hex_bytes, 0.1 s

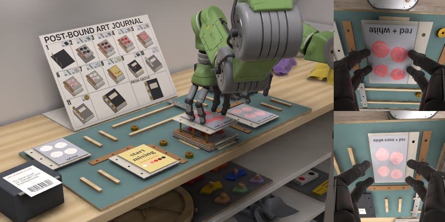R 245 541 1435, 0 100 0, -74 0 -67, 65, tips 19 -41 147, 18 40 147, -18 40 147, -18 -40 147. L 104 546 1301, 0 100 0, -73 0 -68, 67, tips 18 41 147, 18 -42 146, -18 -42 147, -18 43 147. Base. Camera 626, -1 38 92, 100 2 0

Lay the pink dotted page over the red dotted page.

80080080080080080064C8008008008008008008008008008008008008007FA817800800800965800800800800800800800800800800800800800800800
